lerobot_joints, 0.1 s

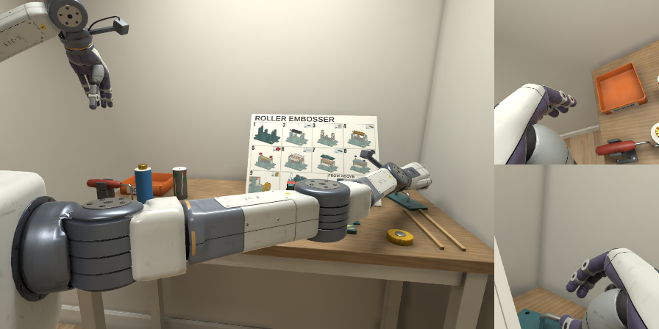R joints 83 78 -85 28 45 -12 80, 477 -981 62, 63 -43 -65, -2 -84 55, 28, tips 15 25 124, 24 68 126, 7 69 125, -10 40 66, -22 39 60. L joints 125 -3 -70 65 -101 107 -114, 512 -97 307, 0 0 -100, -100 0 0, 96, tips 15 12 123, 21 -106 124, 4 -106 125, -13 -107 122, -28 -104 102. Torso joints 445. Base. Camera -299 -344 335, 96 -16 -24, -16 -99 1
{"right_j1.pos": 82.7, "right_j2.pos": 78.3, "right_j3.pos": -85.1, "right_j4.pos": 27.6, "right_j5.pos": 44.9, "right_j6.pos": -12.3, "right_j7.pos": 80.3, "right_grip.pos": 29, "right_thumb_x.pos": 15.1, "right_thumb_y.pos": 25.5, "right_thumb_z.pos": 124.0, "right_index_x.pos": 24.0, "right_index_y.pos": 67.9, "right_index_z.pos": 125.7, "right_middle_x.pos": 6.5, "right_middle_y.pos": 68.6, "right_middle_z.pos": 124.8, "right_ring_x.pos": -9.7, "right_ring_y.pos": 40.1, "right_ring_z.pos": 66.4, "right_little_x.pos": -21.6, "right_little_y.pos": 39.1, "right_little_z.pos": 60.1, "left_j1.pos": 124.7, "left_j2.pos": -2.8, "left_j3.pos": -70.3, "left_j4.pos": 64.7, "left_j5.pos": -100.9, "left_j6.pos": 106.8, "left_j7.pos": -114.5, "left_grip.pos": 100, "left_thumb_x.pos": 15.0, "left_thumb_y.pos": 12.0, "left_thumb_z.pos": 123.1, "left_index_x.pos": 21.1, "left_index_y.pos": -105.6, "left_index_z.pos": 124.2, "left_middle_x.pos": 4.0, "left_middle_y.pos": -106.2, "left_middle_z.pos": 125.3, "left_ring_x.pos": -12.6, "left_ring_y.pos": -106.9, "left_ring_z.pos": 121.5, "left_little_x.pos": -28.2, "left_little_y.pos": -104.4, "left_little_z.pos": 102.2, "t1.pos": 444.8, "forward.pos": 0.0, "left.pos": 0.0, "turn_left.pos": 0.0}

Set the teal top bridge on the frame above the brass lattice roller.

{"right_j1.pos": 82.8, "right_j2.pos": 78.4, "right_j3.pos": -85.1, "right_j4.pos": 27.6, "right_j5.pos": 45.2, "right_j6.pos": -12.4, "right_j7.pos": 80.0, "right_grip.pos": 29, "right_thumb_x.pos": 15.3, "right_thumb_y.pos": 25.5, "right_thumb_z.pos": 124.0, "right_index_x.pos": 24.0, "right_index_y.pos": 67.9, "right_index_z.pos": 125.8, "right_middle_x.pos": 6.5, "right_middle_y.pos": 68.7, "right_middle_z.pos": 124.8, "right_ring_x.pos": -9.8, "right_ring_y.pos": 40.8, "right_ring_z.pos": 65.9, "right_little_x.pos": -21.4, "right_little_y.pos": 39.1, "right_little_z.pos": 60.1, "left_j1.pos": 124.8, "left_j2.pos": -2.9, "left_j3.pos": -70.2, "left_j4.pos": 64.5, "left_j5.pos": -100.9, "left_j6.pos": 106.9, "left_j7.pos": -114.6, "left_grip.pos": 100, "left_thumb_x.pos": 15.0, "left_thumb_y.pos": 12.0, "left_thumb_z.pos": 123.1, "left_index_x.pos": 21.1, "left_index_y.pos": -105.6, "left_index_z.pos": 124.2, "left_middle_x.pos": 4.0, "left_middle_y.pos": -106.2, "left_middle_z.pos": 125.3, "left_ring_x.pos": -12.6, "left_ring_y.pos": -106.9, "left_ring_z.pos": 121.5, "left_little_x.pos": -28.2, "left_little_y.pos": -104.4, "left_little_z.pos": 102.2, "t1.pos": 443.2, "forward.pos": 0.0, "left.pos": 0.0, "turn_left.pos": 0.0}
